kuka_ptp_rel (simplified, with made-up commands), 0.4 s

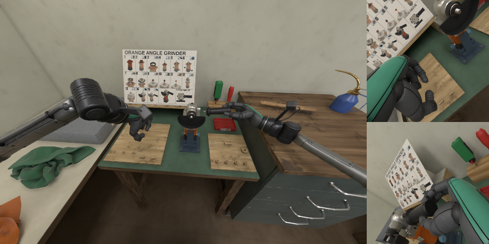R joints 38 61 -40 95 160 -25 -9, 582 -178 221, 9 100 -4, 100 -9 2, 21, tips 14 30 123, 24 65 125, 6 66 125, -10 43 56, -22 42 51. L joints 64 56 -49 130 55 -85 47, 462 136 204, 1 0 -100, -96 27 -1, 7, tips 18 -31 106, 18 -63 108, 6 -44 74, -10 -40 66, -21 -39 59. Torso joints 227. Base. Head 0 31. Camera 154 0 517, 77 0 -64, 0 -100 0

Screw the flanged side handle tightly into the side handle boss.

R: PTP_REL {A1 -1.05, A2 -2.31, A3 1.52, A4 0.41, A5 -2.68, A6 1.00, A7 2.50}
R: GRIP(6.2)
L: PTP_REL {A1 0.11, A2 -0.06, A3 0.04, A4 -0.01, A5 0.06, A6 -0.12, A7 0.00}
L: GRIP(7.8)
